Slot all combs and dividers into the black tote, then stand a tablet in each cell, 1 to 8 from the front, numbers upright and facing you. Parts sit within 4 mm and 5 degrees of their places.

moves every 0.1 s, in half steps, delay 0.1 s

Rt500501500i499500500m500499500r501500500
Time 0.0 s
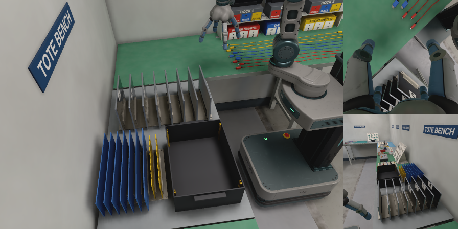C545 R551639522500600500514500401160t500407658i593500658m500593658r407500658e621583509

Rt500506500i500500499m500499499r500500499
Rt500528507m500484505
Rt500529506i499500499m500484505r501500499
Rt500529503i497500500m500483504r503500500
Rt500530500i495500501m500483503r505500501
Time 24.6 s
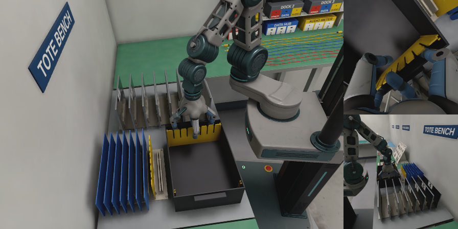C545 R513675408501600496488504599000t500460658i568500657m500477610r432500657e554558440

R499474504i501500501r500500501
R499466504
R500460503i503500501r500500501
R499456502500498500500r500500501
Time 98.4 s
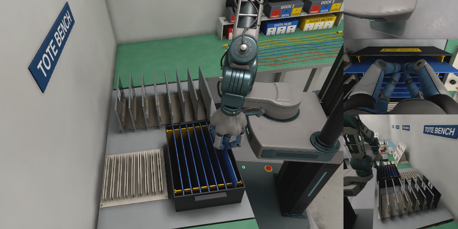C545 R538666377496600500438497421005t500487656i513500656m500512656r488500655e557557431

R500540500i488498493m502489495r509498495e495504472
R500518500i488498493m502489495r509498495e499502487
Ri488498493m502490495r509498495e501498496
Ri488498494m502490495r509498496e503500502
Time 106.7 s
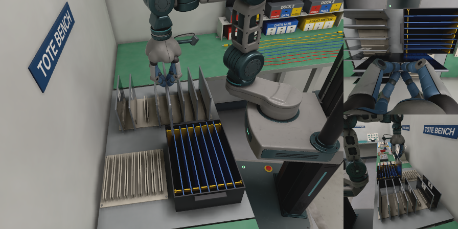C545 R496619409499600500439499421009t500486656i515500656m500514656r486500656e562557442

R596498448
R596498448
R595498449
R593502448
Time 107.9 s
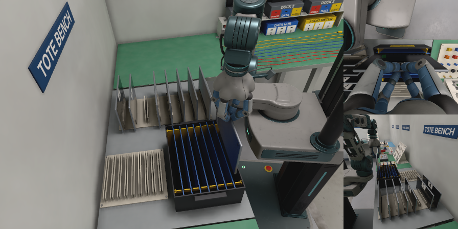C545 R540630377500600500439500421009t500486656i515500656m500514656r486500656e561560446

hold
hold
R502516501t500520488i468499477m501468477r531499477
R504538501t500518489i471499480m501471480r528499480
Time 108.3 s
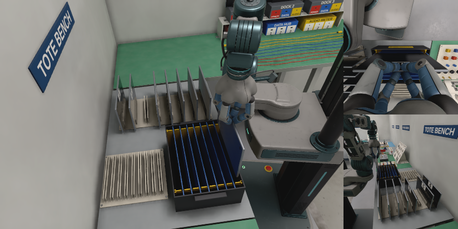C545 R541630377500600500439500421009t500486656i515500656m500514656r486500656e561560446

R504560501t500516491i474499483m501474483r526499483
R502572501t500515492i475499484m501475484r524499484
R500578500t500514492i476499485m501476485r523499485
R500574500t500514493i477499486m501477486r522499486
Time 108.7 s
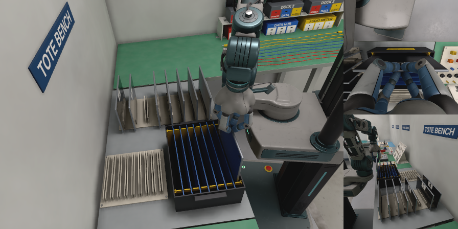C545 R541645377500600500439500421010t500485656i515500656m500514656r486500656e560559443

R500560500t500513493i478499486m501478486r521499486
R502544501i478499487m501478487r521499487
R502528501i479499487m501478487r521499487
R500518500i479499487m501479487r521499487
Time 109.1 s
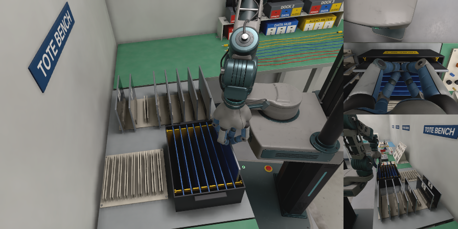C545 R541657377500600500439500421010t500485656i515500656m500514656r486500656e559558438

R500512500i479499487m502479487r520499487
R502508501t500512493i479499487m502479487r520499487
Ri479499487m502479487r520499487
R500500500i479498488m502479488r520498488
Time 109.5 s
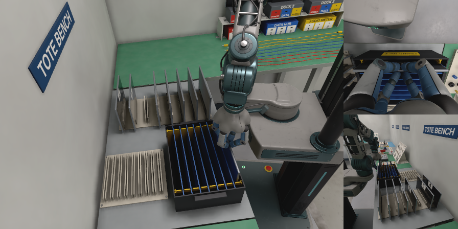C545 R542660377500600500439500421010t500485656i515500656m500514656r486500656e558558437

Rt500512494i479498488m502479488r520498488
Ri479498488m502479488r520498488
R500502500t500509495i484499491m501484491r515499491
Rt500503498i494500497m500494497r505500497
R500504500t500499500i501500500m500501500r499500500
Rt500497500i503500500m500503500r497500500
Rt500497500i503500500m500503500r497500500
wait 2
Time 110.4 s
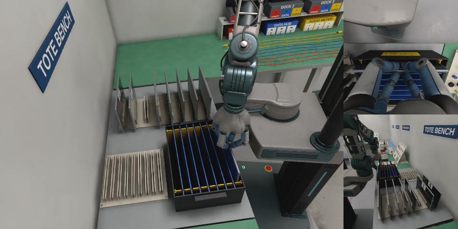C545 R541660377500600500439500421017t500481656i518500656m500517657r483500656e558558437

hold
R500496500
R500494500
R500494500
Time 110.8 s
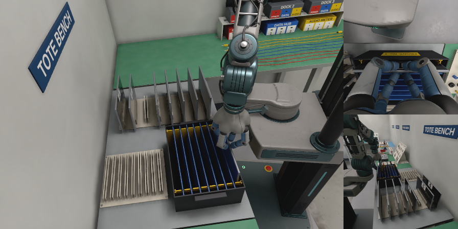C545 R541660377500600500439500421018t500481656i519500656m500518657r482500656e558558437

R500494500
R500492500
R500492500
R500492500
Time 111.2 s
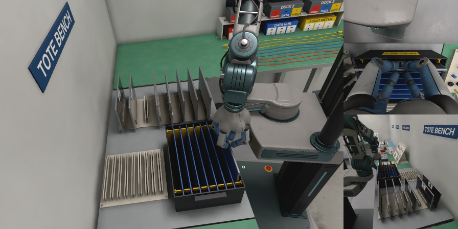C545 R541658377500600500439500421018t500481656i519500656m500518657r482500656e559558438

R500492500t500501500e499496504
R500490500e499496504
R500484503t500500501i501500500m500502500r499500500e501498508
R499478504t500498501i502500501m500503501r497500501e504500515
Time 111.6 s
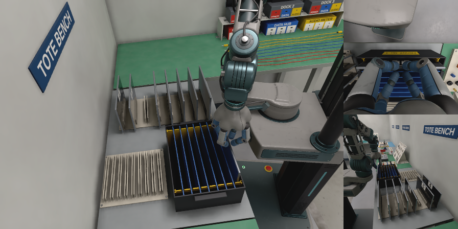C545 R541656377500600500439500421018t500482656i519500656m500518657r482500656e559558439

R496476517t500497501e510502527
R489478536i502500501m500503501r497500501e517502539
R479484564m500502500
R472490588
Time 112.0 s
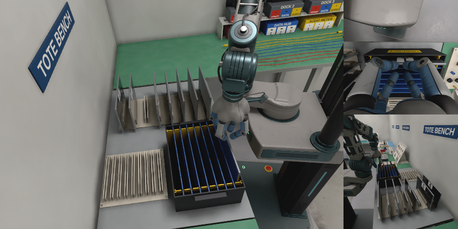C545 R539651385500600500439500421024t500479657i521500657m500521658r479500657e562558447

R471494600i501500500
R470496601
R468496600e557494538
R468496600
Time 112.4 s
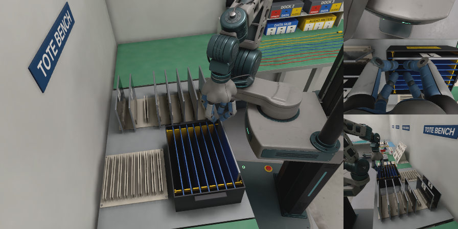C545 R532650406500600499439500421024t500479657i522500657m500522657r478500657e575559459

R470496601
R469496598
R469494598e538494502
R470494601
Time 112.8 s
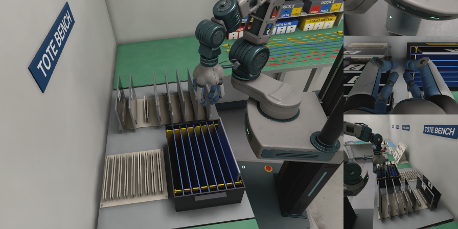C545 R526649427500600499439500421024t500479657i522500657m500522657r478500657e585558461

R469496603
R467496599
R468496600
R469496598
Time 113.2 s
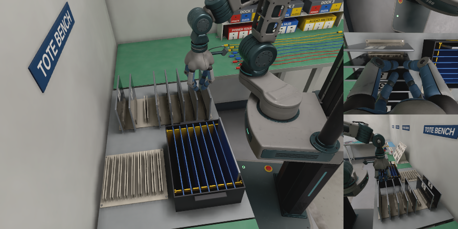C545 R519649449500600499439500421024t500479657i522500657m500522657r478500657e586557459

R474506582
R479518561
R487528535
R494536515
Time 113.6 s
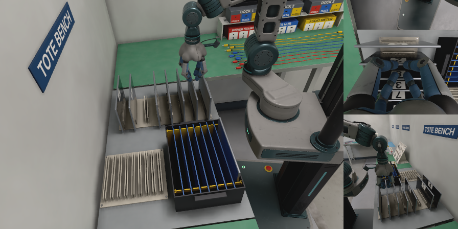C545 R515652462500600499439500421024t500479657i522500657m500522657r478500657e581557459

R498540503
R500536500
R501522498
hold
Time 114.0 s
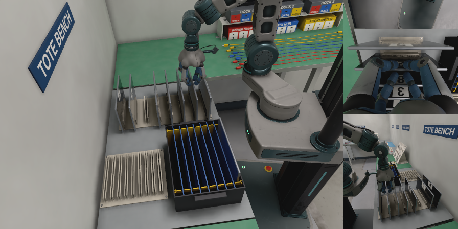C545 R515659463500600500439500421024t500479657i522500657m500522657r478500657e577557459

hold
hold
R502500501t500504500i496500500m500495500r504500500
R502502501
Rt500504500i496500500r505500500
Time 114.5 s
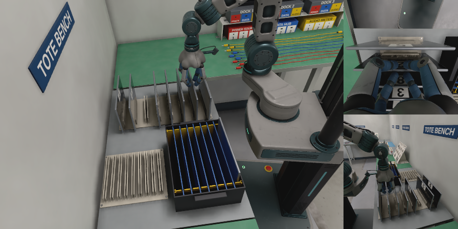C545 R515659463500600500439500421021t500480657i520500657m500520657r480500657e577557459

Rt500504500i495500500m500495500r505500500
Rt500499500m500495500r505500500
Rt500501500i499500500m500499500r501500500
Rt500510495i486500492m500485492r515500492
Rt500520488i472500481m500472481r528500481
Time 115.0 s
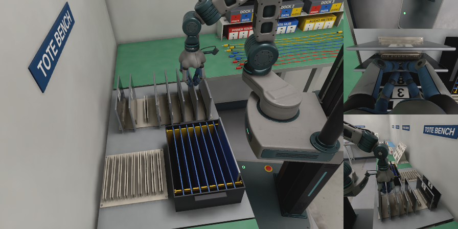C545 R515659463500600500439500421014t500483657i517500658m500516658r484500658e577557459

Rt500525484i464500473m500463472r536500472
Rt500523485m500465473r534500474
R500494500i466500475m500466474
R500490500
R501470496
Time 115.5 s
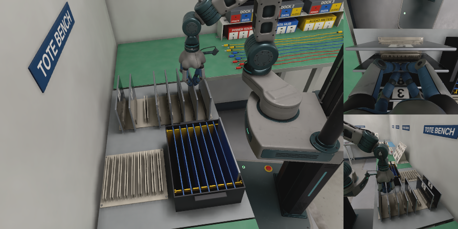C545 R515659463500600500439500421009t500486656i514500656m500514656r486500656e577557459

R500446493
R501420488
R502408484
R502404472
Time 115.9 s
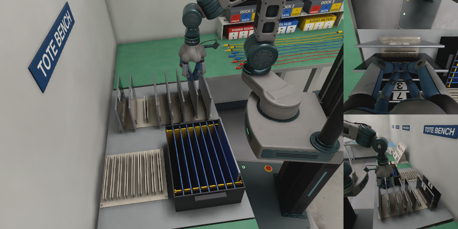C545 R515647461499600500439500421009t500486655i514500656m500514656r486500656e584557458

R505406459
R510426438
R515450417
R518476402e500504514
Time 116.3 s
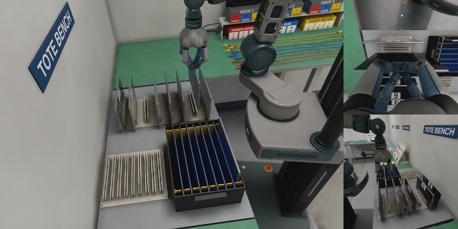C545 R517630451499600500439500421009t500486655i514500656m500514656r486500656e589558458

R520492396
R522498396
R521498395
R521500395
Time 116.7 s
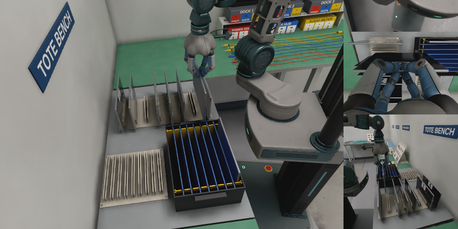C545 R521628429499600501439500421009t500486655i514500656m500514656r486500656e585559461

R521500395
R521498395
R520498392
R522498393
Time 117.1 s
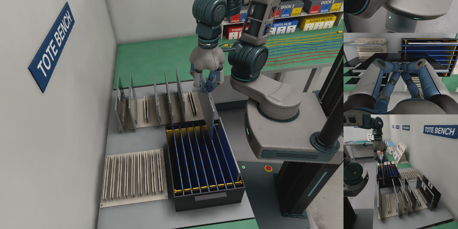C545 R526628407500600501439500421009t500486655i514500656m500514656r486500656e574559458

R521500395
R523502399
R527506406
R525508427
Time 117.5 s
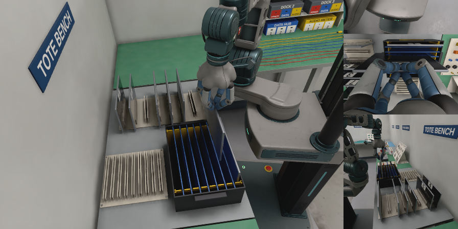C545 R530628386500600500439500421009t500486655i514500656m500514656r486500656e564558447

R520506448
R510502473t500521487i467499475r533499475
R504500491
hold
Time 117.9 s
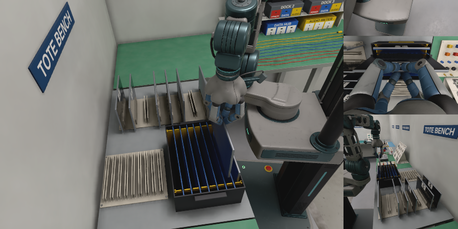C545 R534630376500600500439500421009t500486655i514500656m500514656r486500656e561557443

hold
R502516501t500520488i469499477m500468476r532499477
R504538501498500499500t500517490i472499481m500471480r529499480
R503558502t500516491i474499483m500473482r526499482
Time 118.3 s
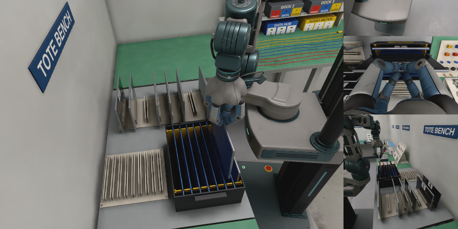C545 R534633376500600500439500421009t500486656i514500656m500514656r486500656e561557443

R500570500t500515492i475499484m500475483r525499484
R497578500500498497500t500514492i477499485m500476484r524499484
R496576499t500513493i477499486m500477485r523499485
R497562500500500497500i478499487m500477486r522499486
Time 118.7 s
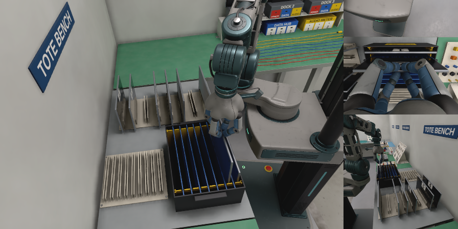C545 R534649376502600500439501421010t500485656i515500656m500514656r486500656e559557438

R499544502i478499487m500478486r522499486
R500528500t500512493i479499487r521499486
R500518500t500512494i479499487r521499487
R500510500i479499487r521499487
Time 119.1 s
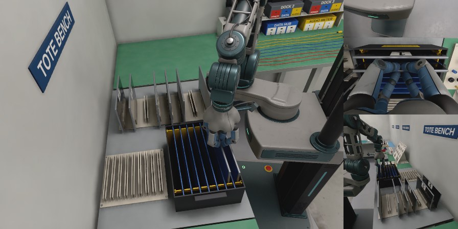C545 R534658376502600499439501421010t500485656i515500656m500514656r486500656e557558434

R502506501i479499487r521499487
R502502501i479499488m500479487r521499488
Ri479499488r521499488
R500498500i479499488r521499488
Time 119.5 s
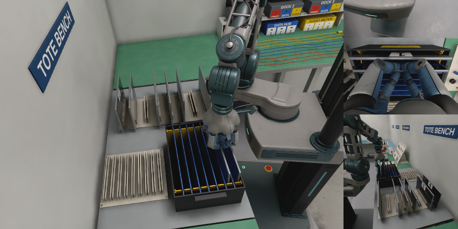C545 R534660376502600499439501421010t500485656i515500656m500514656r486500656e557558433

Ri479499488r521499487
Ri479499488r521499487
Ri479498488r521498487
R500500500t500510494i482499489m500482489r518499489
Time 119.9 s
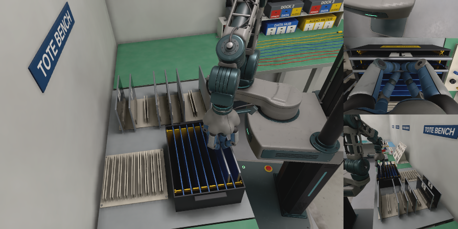C545 R534660376502600499439501421010t500485656i515500656m500514656r486500656e557558433

Rt500504498i492499496m500492496r508499496
R497502500t500499500i501500500m500501500r499500500
Rt500497500i503500500m500503500r497500500
Rt500497500i503500500m500503500r497500500
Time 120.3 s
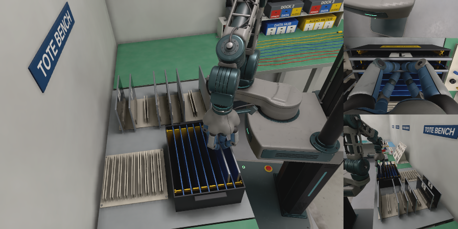C545 R534660376502600499439501421013t500484656i516500657m500516657r484500657e557558433

hold
hold
R502500501i501500500
R503498500
R503496500
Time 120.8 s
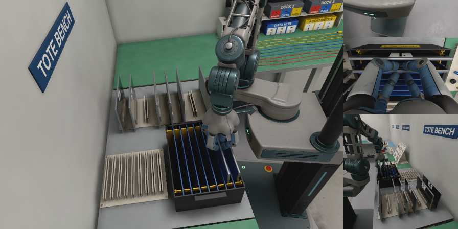C545 R534660376502600499439501421018t500481656i519500657m500518657r482500657e557558433

R503494500
R502492501
R502492501
R502492501
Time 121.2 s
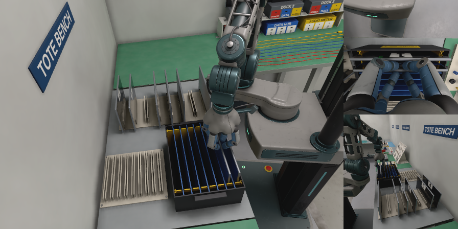C545 R534659376502600499439501421018t500481656i519500657m500518657r482500657e557557434

R503494500
R500492500
R500490500i501500500m500502500r498500500
R500484500t500499501
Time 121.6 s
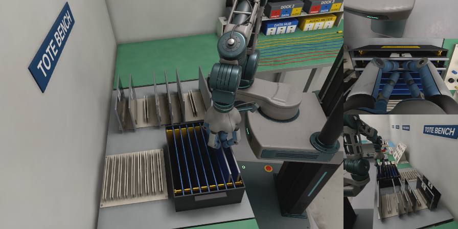C545 R534657376502600499439501421018t500481656i519500657m500518657r482500657e558557435

R500480500t500498501i502500501m500503501r497500501
R492476514t500498501
R482476532
R467482560m500501500
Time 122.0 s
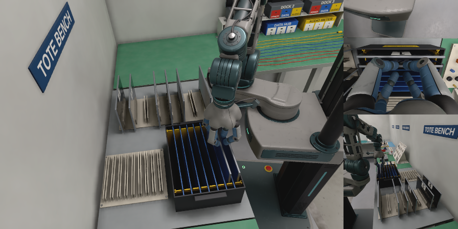C545 R533653378502600499439501421022t500479657i521500657m500521657r479500657e560557439

R455490581502500501500
R447494595
R445496596
R445496596
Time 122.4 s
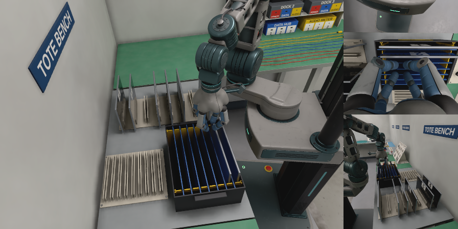C545 R524651395502600499439501421023t500479657i521500657m500521657r479500657e566557448

R446496597500502503500t500499500
R446496597
R446494597
R445494596
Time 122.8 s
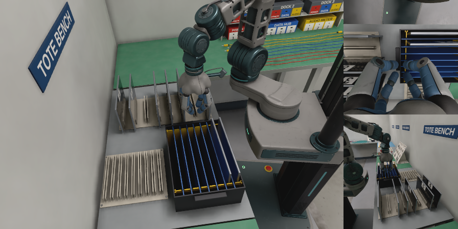C545 R512650416501600499439500421024t500478657i521500657m500521657r479500657e569557451

R445496596
R445496596
R446496594
R446496594502500504500
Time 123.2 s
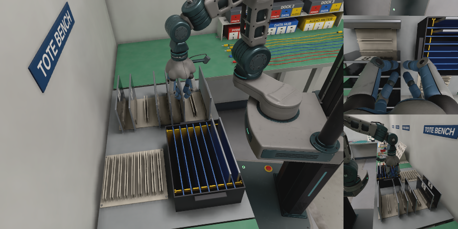C545 R500649436501600499439500421024t500478657i521500657m500521657r479500657e564558452

R446496594e465510522
R450502585
R459512569
R473526542
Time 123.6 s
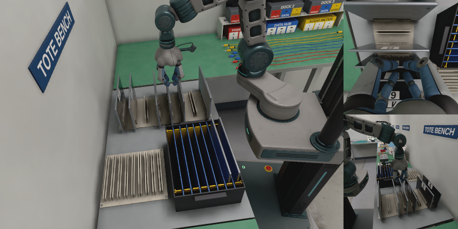C545 R490649455500600499439500421024t500478657i521500657m500521657r479500657e557560456

R487538518
R497540505
R498538499
R500526497
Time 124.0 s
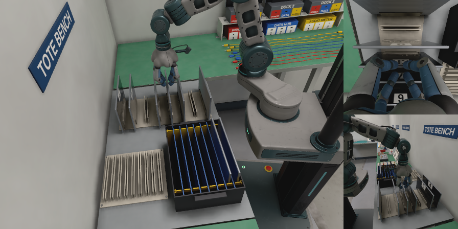C545 R487656460500600500439500421024t500478657i521500657m500521657r479500657e552561457

hold
hold
R500500500
Rt500503500i496500500m500497500r504500500
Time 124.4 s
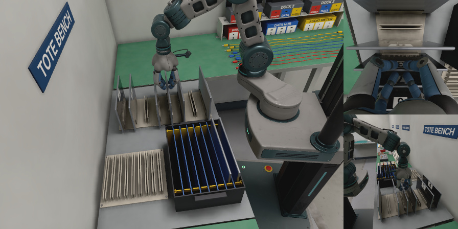C545 R487659459500600500439500421024t500478657i521500657m500521657r479500658e552562457

R502502501t500504500i495500500m500495500r505500500
R502502501t500504500i495500500r505500500
Rt500504500i495500500m500495500r505500500
Rt500505500i500500499m500495500r501500500
Rt500506497i488500494m500489495r511500494
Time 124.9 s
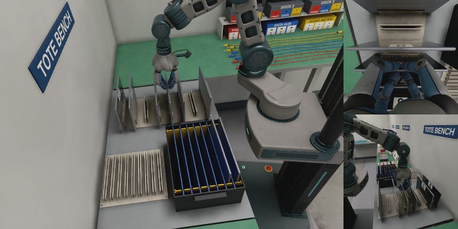C545 R487659460500600500439500421014t500483658i517500658m500517658r483500658e552562457

R500502500t500515491i474500484m500476485r526500484
Rt500523484i463500473m500464473r537500473
Ri464500473m500465473r536500473
Ri465500474
hold
R500496500
R500494500
R501474496
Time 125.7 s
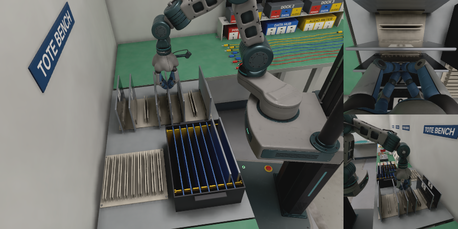C545 R487659460500600500439500421009t500486656i514500656m500514656r486500656e552562457

R500448493
R502422484
R503410475
R505406462
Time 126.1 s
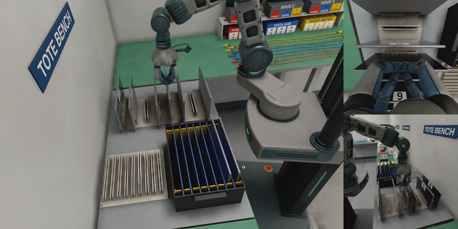C545 R487648457499600500439500421009t500486656i514500656m500514656r486500656e557559455

R505406452
R507406446
R510408441
R519424428
